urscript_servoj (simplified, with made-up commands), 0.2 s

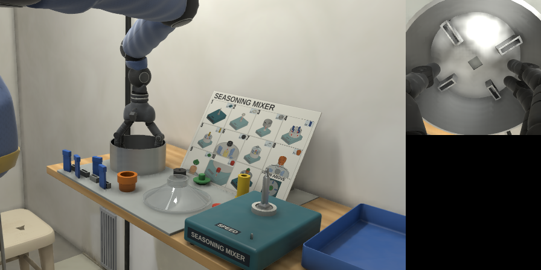R joints 89 -3 -115 53 -69 13 45, 919 120 67, 0 0 -100, -24 97 0, 108, tips 0 -66 177, 15 65 178, -15 65 178. Torso joints 841. Base. Camera -327 -744 523, 87 43 -25, 46 -89 5
servoj([1.5456, -0.0511, -2.0014, 0.9324, -1.2038, 0.2218, 0.7861])
rq_move(74)
set_thumb([0.000, -0.066, 0.177])
set_index([0.015, 0.065, 0.178])
set_middle([-0.015, 0.065, 0.178])
set_torso([0.841])
set_base([0.000, 0.000, 0.0000])

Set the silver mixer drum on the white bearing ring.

rq_move(53)
set_thumb([0.000, -0.076, 0.177])
set_index([0.015, 0.074, 0.178])
set_middle([-0.015, 0.074, 0.178])
set_base([0.000, 0.000, 0.0001])
